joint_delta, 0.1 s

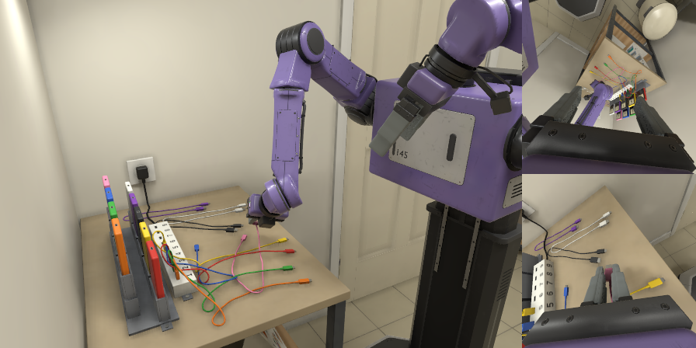R joints 130 -2 19 113 -43 -80 29, 411 -279 851, -5 -75 -66, -91 30 -27, 15. L joints 153 61 68 129 -21 -81 18, 348 99 1158, 17 -48 -86, 94 34 0, 94. Torso joints 709. Base. Camera 835 519 1343, -45 -81 -37, -87 50 -3

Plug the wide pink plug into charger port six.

R559540473518425599561485 L500499500499500500500500 B500500500
